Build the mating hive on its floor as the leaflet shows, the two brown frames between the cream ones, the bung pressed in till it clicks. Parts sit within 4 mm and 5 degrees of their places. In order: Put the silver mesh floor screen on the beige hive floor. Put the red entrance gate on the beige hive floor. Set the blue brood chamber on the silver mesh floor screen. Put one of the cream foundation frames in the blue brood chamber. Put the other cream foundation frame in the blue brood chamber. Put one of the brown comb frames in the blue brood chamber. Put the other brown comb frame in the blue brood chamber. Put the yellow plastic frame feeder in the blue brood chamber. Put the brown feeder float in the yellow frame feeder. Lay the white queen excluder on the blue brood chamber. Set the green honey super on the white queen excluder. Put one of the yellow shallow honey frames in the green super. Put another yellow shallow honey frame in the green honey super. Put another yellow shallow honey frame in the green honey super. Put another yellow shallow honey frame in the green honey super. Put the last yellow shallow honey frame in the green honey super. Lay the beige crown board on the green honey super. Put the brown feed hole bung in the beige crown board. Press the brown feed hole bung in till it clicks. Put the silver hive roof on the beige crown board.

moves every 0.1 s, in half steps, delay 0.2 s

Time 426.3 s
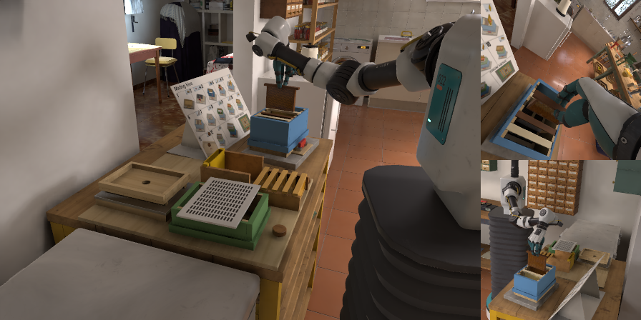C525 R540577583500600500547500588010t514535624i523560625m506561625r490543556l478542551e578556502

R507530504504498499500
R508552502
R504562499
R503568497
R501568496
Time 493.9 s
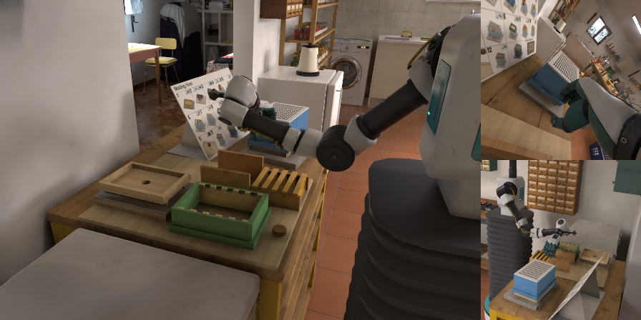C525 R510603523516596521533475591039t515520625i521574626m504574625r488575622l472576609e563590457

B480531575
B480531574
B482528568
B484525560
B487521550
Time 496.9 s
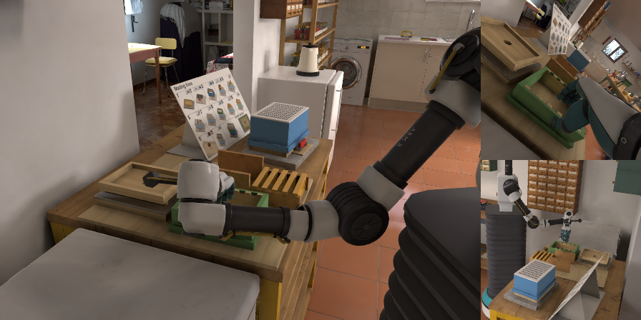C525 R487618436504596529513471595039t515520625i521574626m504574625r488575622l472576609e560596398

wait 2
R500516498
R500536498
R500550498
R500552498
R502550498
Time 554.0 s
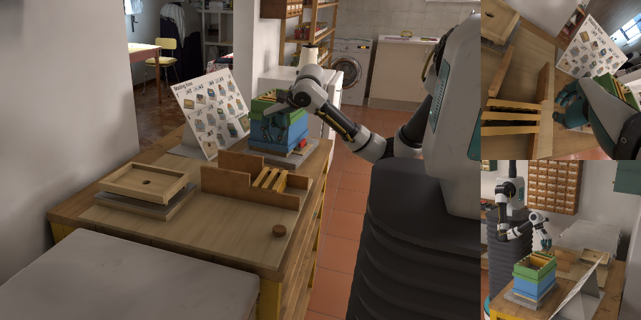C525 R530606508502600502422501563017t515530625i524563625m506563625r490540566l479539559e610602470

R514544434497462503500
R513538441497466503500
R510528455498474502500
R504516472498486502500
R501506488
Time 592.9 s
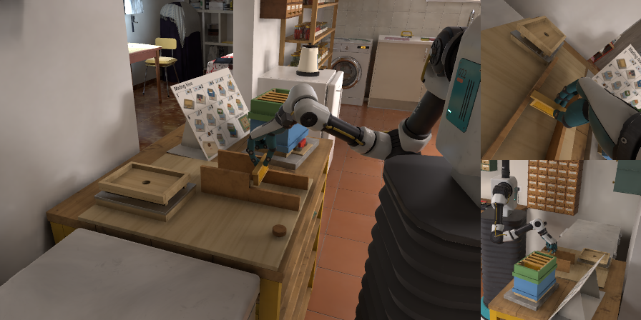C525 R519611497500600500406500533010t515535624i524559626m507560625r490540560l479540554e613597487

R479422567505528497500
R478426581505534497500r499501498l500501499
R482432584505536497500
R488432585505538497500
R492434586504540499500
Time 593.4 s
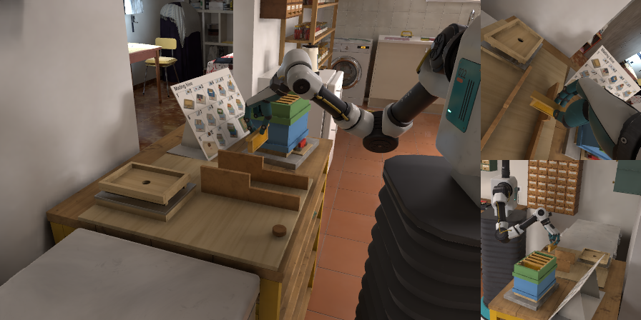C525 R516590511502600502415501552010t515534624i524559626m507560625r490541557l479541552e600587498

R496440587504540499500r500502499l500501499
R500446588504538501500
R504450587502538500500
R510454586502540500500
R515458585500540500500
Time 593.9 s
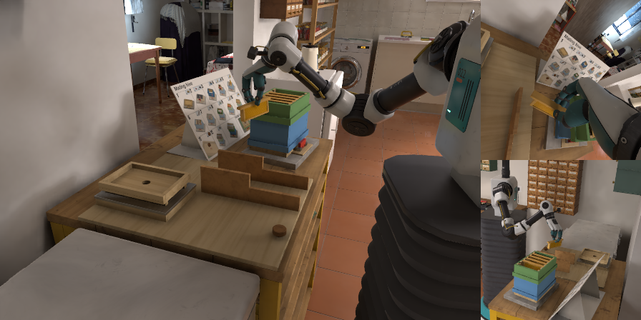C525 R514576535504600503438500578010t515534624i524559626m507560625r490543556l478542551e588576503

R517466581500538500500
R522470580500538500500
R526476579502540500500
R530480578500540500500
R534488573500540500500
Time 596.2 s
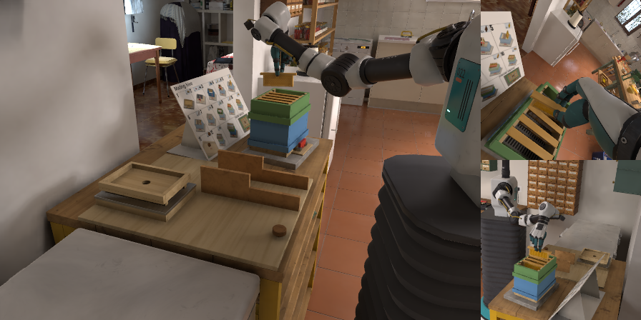C525 R538567589503600498532501595010t515534624i524559626m507560625r490543555l478542551e576553510

hold
hold
B500497500
B499489499
R502498498 B498481497
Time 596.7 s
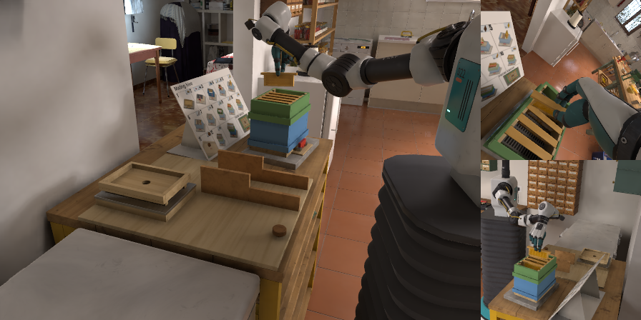C525 R538567589503600498532501595010t516534624i524559626m507560625r490543555l478542551e577553511

B497477497
B498480497
B499489499
R499488485500500500500
hold
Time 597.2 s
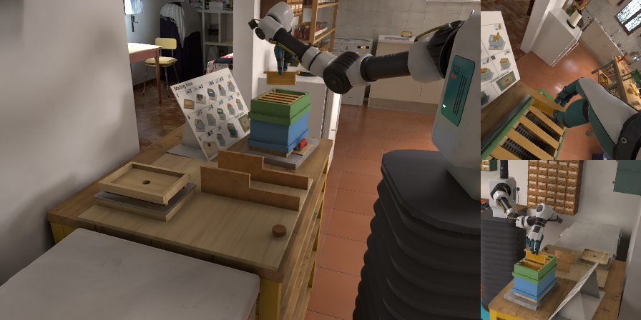C525 R543568601503600498533501594010t516534624i524559626m507560625r490543555l478542551e580553520

hold
hold
R507504508
hold
hold
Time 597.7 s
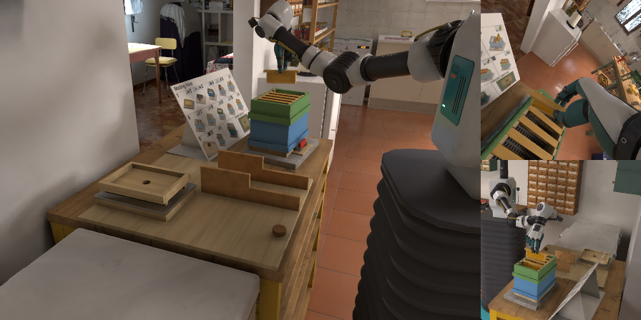C525 R542566598503600498533501594010t516534624i524559626m507560625r490543555l478542551e579553520

hold
hold
hold
R513502499502506500500
R522508501503510503500
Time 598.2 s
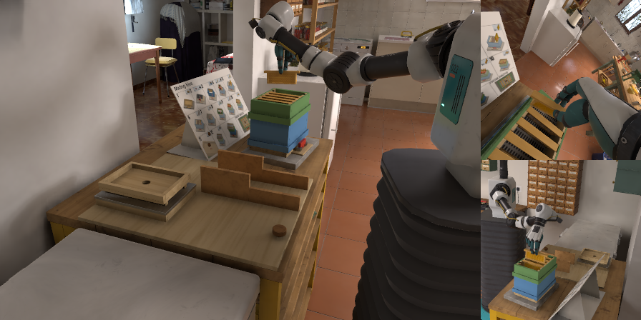C525 R542567599503600498533501594010t516534624i524559626m507560625r490543555l478542551e579553520

R533514499507516504500
R537514498507518504500
R533512497507518504500
R525506497505514503500
R515504497
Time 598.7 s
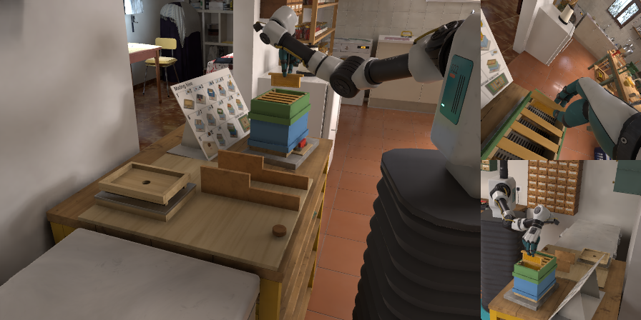C525 R548571599501600502544498590010t516534624i524559626m507560625r490543555l478542551e588558523

hold
hold
R501496496t504526489m499488495
hold
hold
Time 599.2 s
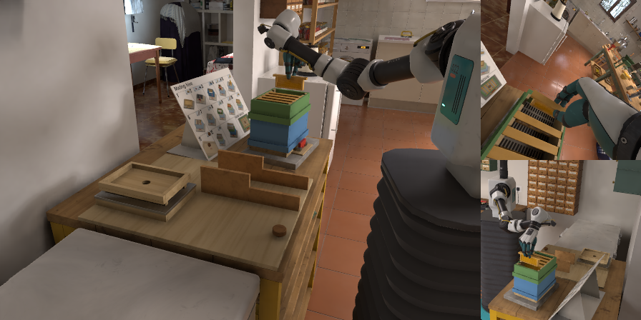C525 R550572599500600504548497588010t516534624i524559626m507560625r490543555l478542551e591558523

hold
R500510498500502502500
R498526498498502502500
R498542498498500502500
R500548498
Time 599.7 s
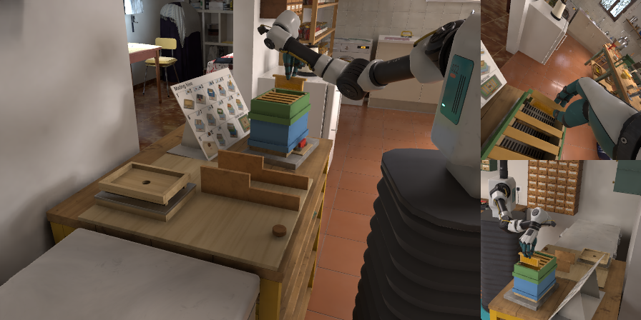C525 R550575600499600503549498587010t516534624i524559626m507560625r490543555l478542551e591559523

R503542497
R503532497
R501514496
R501504496
hold
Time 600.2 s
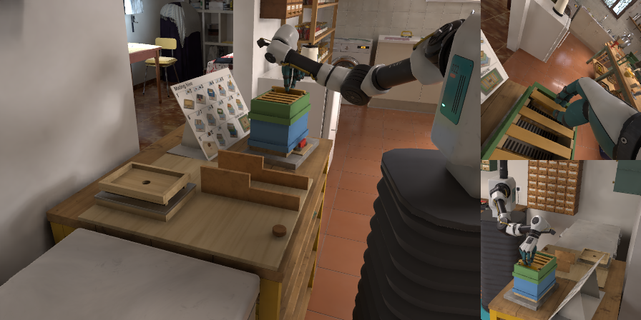C525 R549585600499600503548498588010t516534624i524559626m507560625r490543555l478542551e594563522

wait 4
R499496496500498502500
R495498493498496502500
R497502493
R499504496500498500500
R504502501
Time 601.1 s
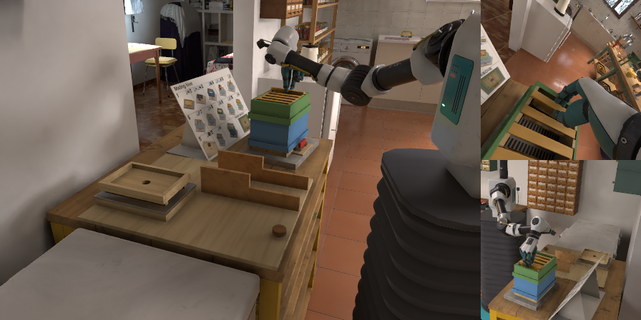C525 R548585599498600501547500588010t516534624i524559626m507560625r490543555l478542551e594563522

R505500503
R507502508
R507502508
R510498500
R512496492
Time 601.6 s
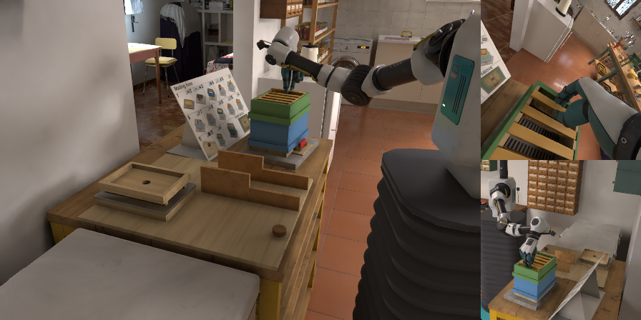C525 R549587601498600502546499589010t516534624i524559626m507559625r490543555l478542551e594563522

R508498490
R502498490
R498496489
R498496489
R499496494
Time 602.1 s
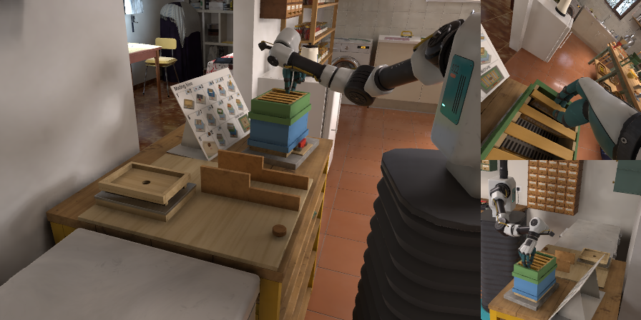C525 R550587600498600502546499589010t516534624i524559626m507559625r490543555l478542551e597563523

R502498500
R500498500
hold
R498498498
hold
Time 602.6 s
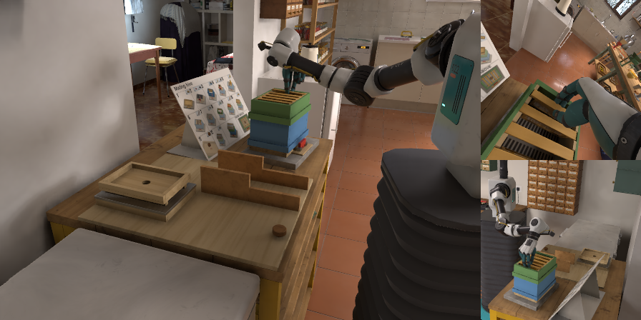C525 R550587599498600502546499589010t516534624i524559626m507559625r490543555l478542551e596563523

hold
hold
Rt501514495i499492497m499494497
Rt500499500i500499500m500499500
Rt500498500i500502500m500502500
Rt500496500i499504500m500505500
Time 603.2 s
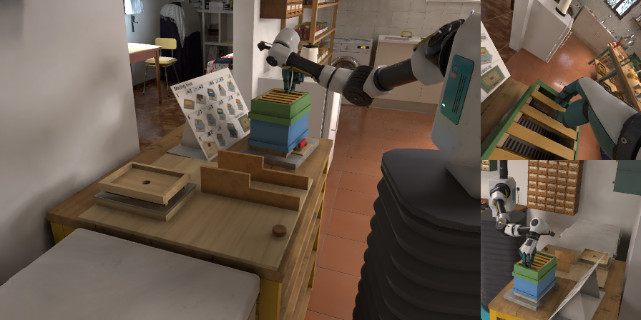C525 R550587600498600502546499589011t516533624i525559626m506559625r490543555l478542551e595563523

hold
hold
Ri500501500
Rm501503501
R502490498m501504502
R502476498
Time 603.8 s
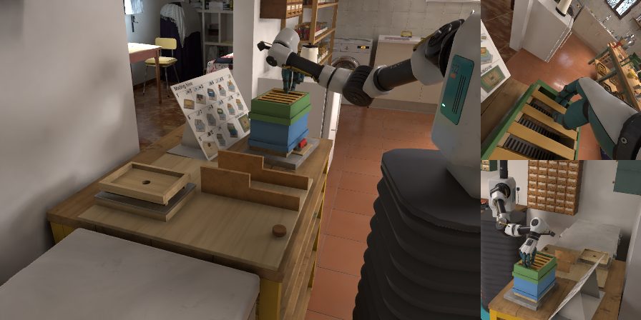C525 R549587599498600502546499589017t516530624i524563626m506561624r490543555l478542551e595564523

R502462498m500504501
R501456496t500501500i500501500m499500500r500499502l500499501
R501464496m499498499r500498506l501497503
Ri500500499r500498504l500498504
R503492497i500499500r500497504l501498506
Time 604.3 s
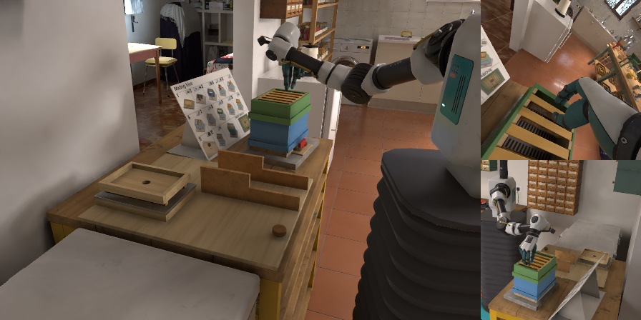C525 R549580600498600502546499589020t516529624i524564626m507565626r490543556l478542551e593561523

Rt499500500r500499505
R503496497l501500504
Rl500500502
Rr500500502l500500502
hold
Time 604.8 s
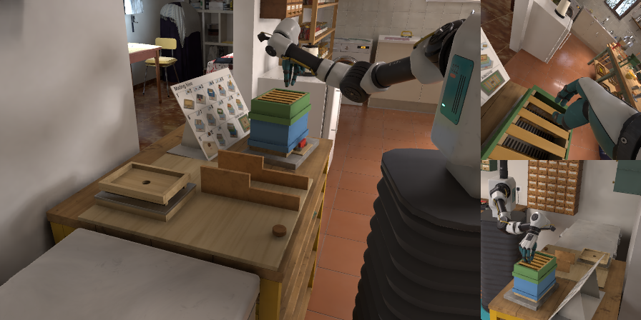C525 R549579600498600502546499589018t515530624i524563626m506564625r490540564l479539558e593561523

hold
R495494495500492500500t500488500i500512499m500512500
R487494493498484500500t500476500i500524499m500524500
R479492491496474499500t500475500i500525500m500525500
R472490488496466501500i500517500
R470488487496462501500
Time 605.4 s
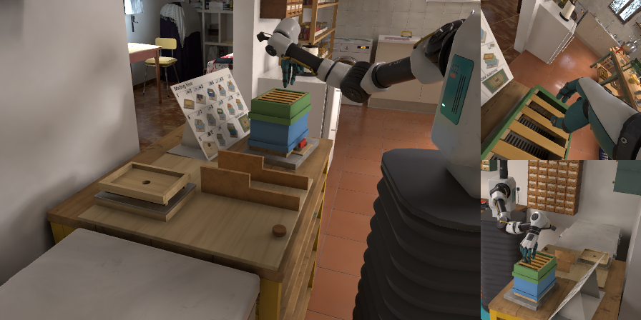C525 R547579599499600500537501593057t515511625i524583625m506584625r490540566l478539560e593561523

R472490488496462499500
R472490486496460499500
R472490486496460501500
R475490484496460501500
R475492484496462499500
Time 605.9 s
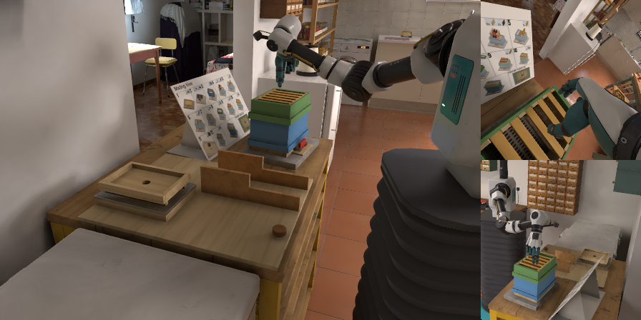C525 R539577596500600496503504600072t515503624i524590625m506590625r490540566l478539560e595560524

R475492482496462499500
R475492482496462501500
R477492483498460502500
R479492481498460502500
R480492479498462502500
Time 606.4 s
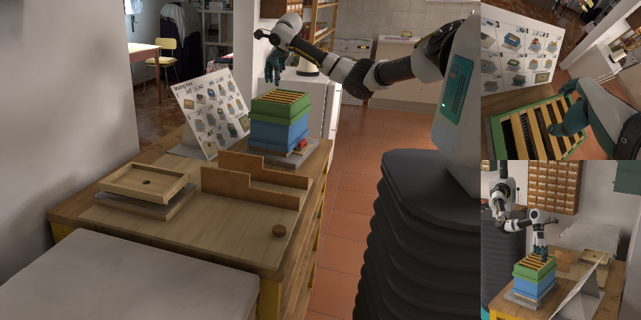C525 R532576593502600493469508595072t515503624i524590625m506590625r490540566l478539560e597558525

R480492479498462502500
R478494477500460502500
R480494477500460502500
R481496475500460502500
R481494475500462502500
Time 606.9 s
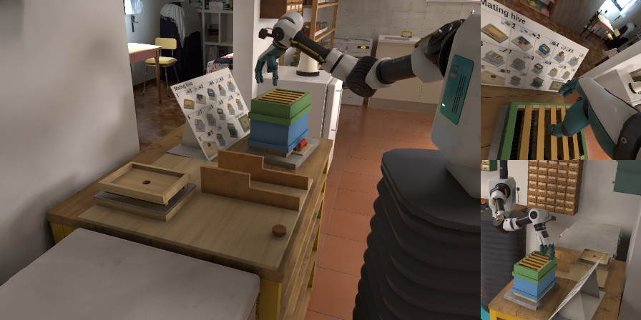C525 R527575588504600492438509578072t515503624i524590625m506590625r490540566l478539560e599557527

R481496473500462502500
R482496471499462504500
R482498470499462504500
R485498472501464504500
R489498477501472504500
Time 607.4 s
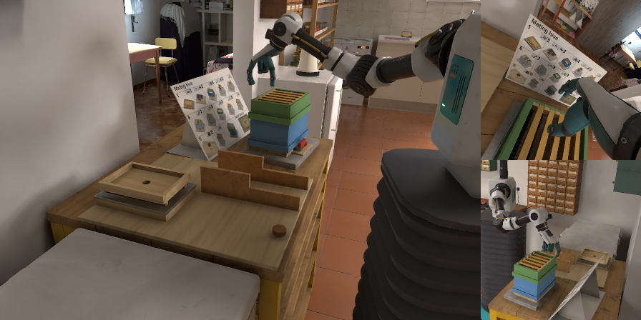C525 R521575582505600494415507552072t515503624i524590625m506590625r490540566l478539560e599556527

R492498482502480502500
R497498487500488502500
hold
hold
hold
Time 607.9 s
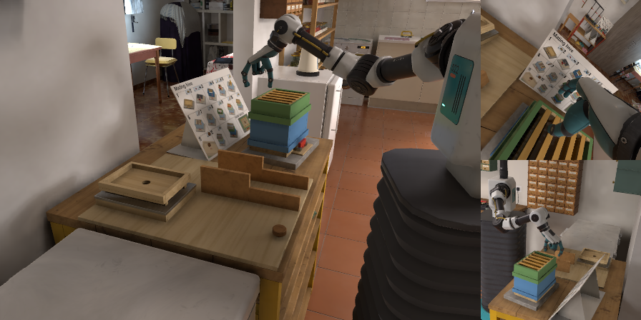C525 R519576578503600495407505537072t515503624i524590625m506590625r490540566l478539560e599556527

B500499502
B499497510
B498494521
B496490532
B496487542
B495484552
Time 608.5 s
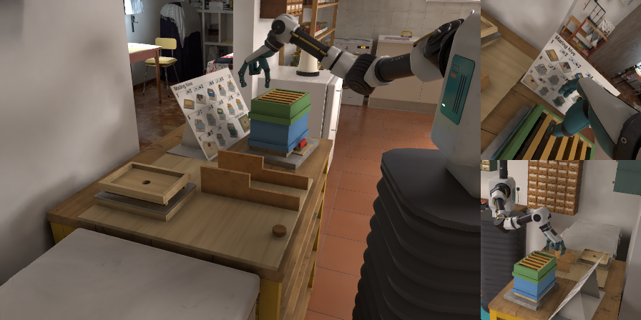C525 R513576575504600495406505534072t515503624i524590625m506590625r490540566l478539560e594556528

B494482561
B493480568
B493478574
B493477578
B493475582
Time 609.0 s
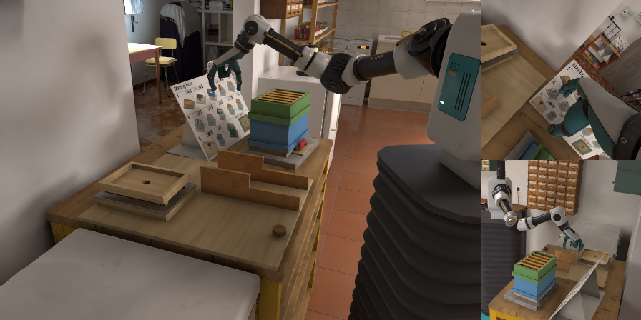C525 R480576557505600496401505510072t515503624i524590625m506590625r490540566l478539560e571556530

B493475582
B493475582
B493476580
B493478575
B494480570
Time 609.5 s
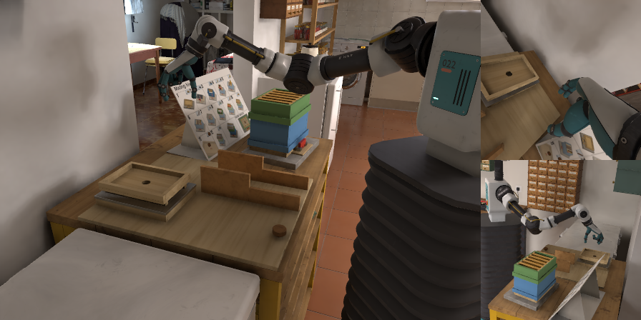C525 R449576526506600497402505483072t515503624i524590625m506590625r490540566l478539560e541556523

B494481564
B495483556
B496486546
B496489536
B497492526
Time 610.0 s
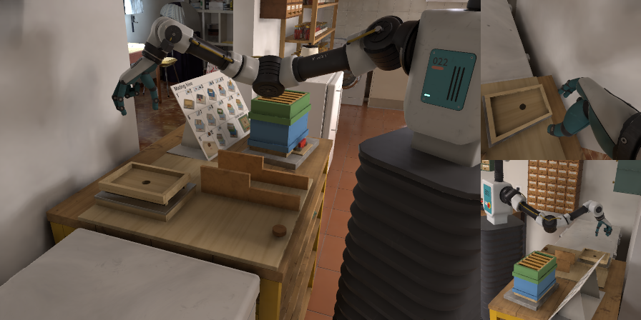C525 R430576493506600499408505461072t515503624i524590625m506590625r490540566l478539560e521556513

B499496514
hold
hold
hold
hold
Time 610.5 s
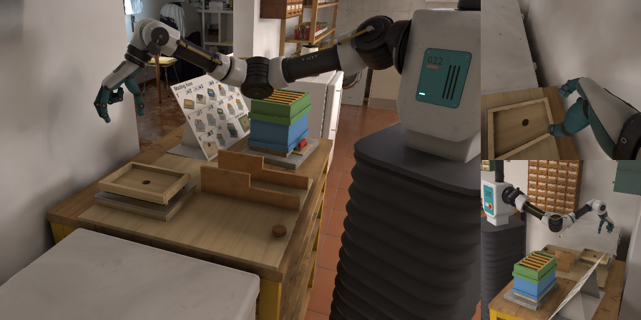C525 R425576483506600499411505455072t515503624i524590625m506590625r490540566l478539560e517556510

hold
hold
hold
hold
hold
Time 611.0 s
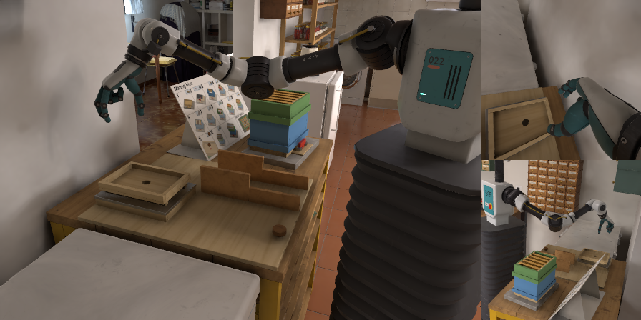C525 R425576484506600499411505455072t515503624i524590625m506590625r490540566l478539560e517556510

R504504499e498508498
R504520501e498522500
R504540501e498540500
R502550500e500548502
R502552498e500550502
R502546498e499546504
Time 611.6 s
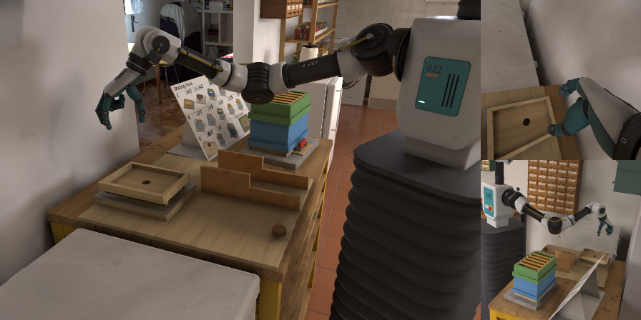C525 R426584484506600499411505455072t515503624i524590625m506590625r490540566l478539560e517563511

R505542497e499544504
R504536499e499540504
R504528501e497536503
R504512501e495524503
hold
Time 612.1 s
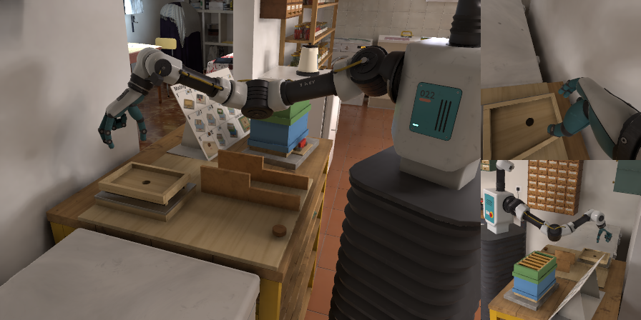C525 R425596484506600499411505455072t515503624i524590625m506590625r490540566l478539560e517574513

hold
hold
hold
hold
R505504497500494500500
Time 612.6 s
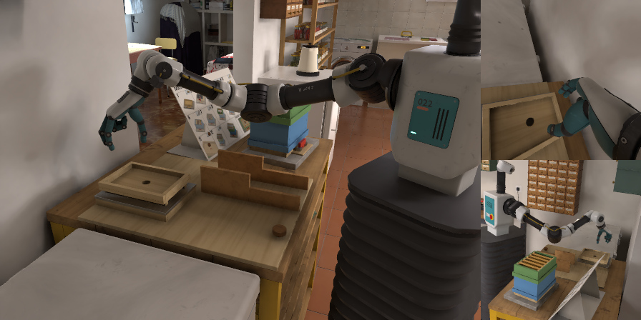C525 R426596484506600499411505455072t515503624i524590625m506590625r490540566l478539560e517575513

R506512493498486502500
R507520487497476503500
R508526483497470505500
R510530482497466505500
R512532482497464505500
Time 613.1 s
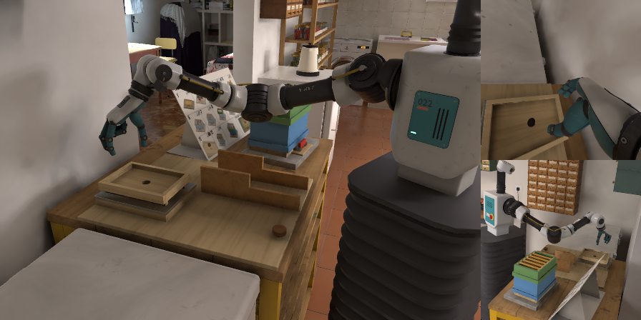C525 R426600481504600498419503442072t515503624i524590625m506590625r490540566l478539560e517576514

R512532482495464505500
R514532483495466505500
R516532481494466507500
R518532483496464507500
R517532485496466507500
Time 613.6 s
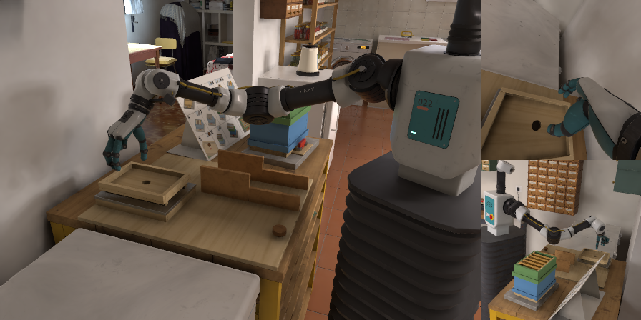C525 R429610476500600495443496418072t515503624i524590625m506590625r490540566l478539560e518578514

R517530485495468505500
R517524487495476505500
R514516491497482503500
R509506496500490502500
hold
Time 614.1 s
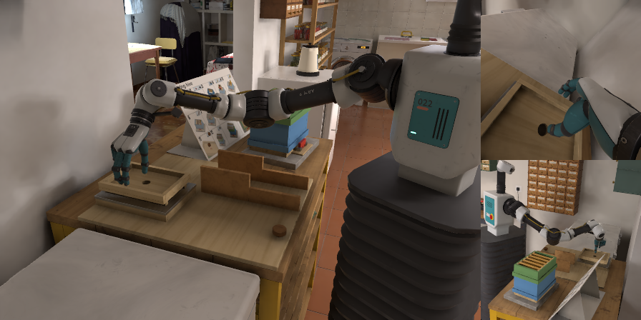C525 R432617473497600492463491408072t515503624i524590625m506590625r490540566l478539560e518580512

hold
hold
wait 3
R504510501
R506522499
R506530499502500500500
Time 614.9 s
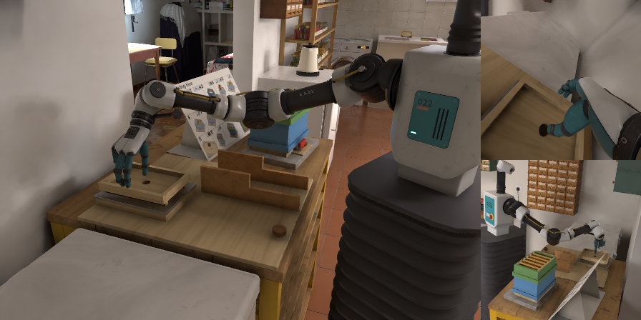C525 R432619473497600491464491407072t515503624i524590625m506590625r490540566l478539560e518580511

R504526499
R502522498
R504520499
R504510501
R504502501
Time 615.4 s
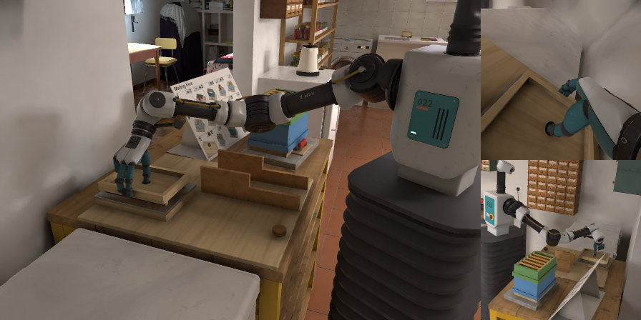C525 R432625473497600492465492407072t515503624i524590625m506590625r490540566l478539560e519583510

hold
hold
Rt500505500i500495500m500495500
hold
Rt500505500i500495500m500495500
Rt500504500i500495500m500495500
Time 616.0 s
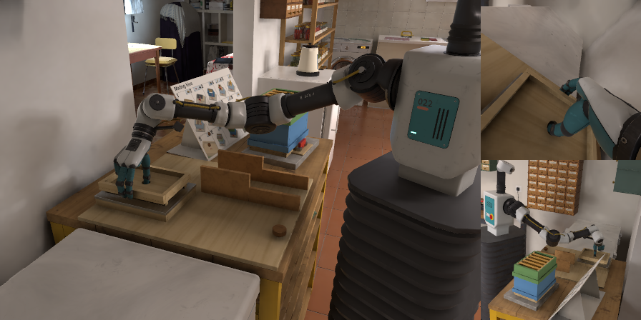C525 R432626473497600492465492407065t515506624i524587625m506587625r490540566l478539560e519583510

Rt500504500i500495500m500495500
Rt500499500i499500500m501500500
Rt500509500i499497500m500497500r500500499l501500499
Rt501519499i499492500m500493499r500500497l501500497
Rt502527497i500488499m499488498
Rt502525496r500500497
R504488499t502525496i499487499m500487498r500500497l501500497
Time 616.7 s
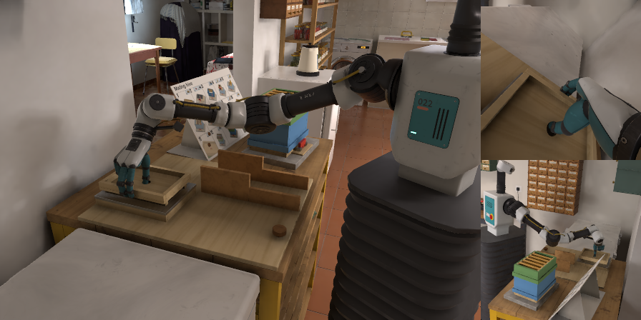C525 R432626473497600492464492407058t515510625i523584626m506584625r490540563l479539557e519583510

R504472499m500487497
R504450499r500500497
R504428501t501525496r500501497l500500498
R504422499
R504430501
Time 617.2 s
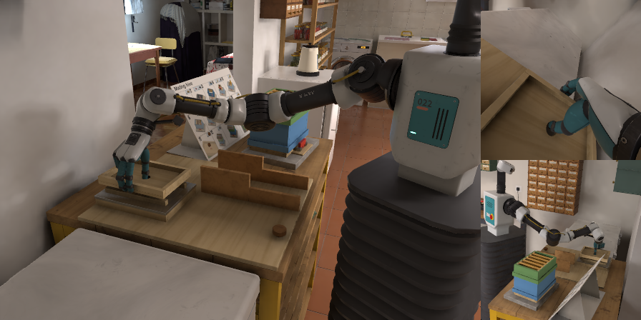C525 R432616473497600492465492407057t515511625i523583626m507583625r490540559l479539554e518580512

R504454499r500501498l500501498
hold
R504492499
Ri500487499r499501499l500501499
hold
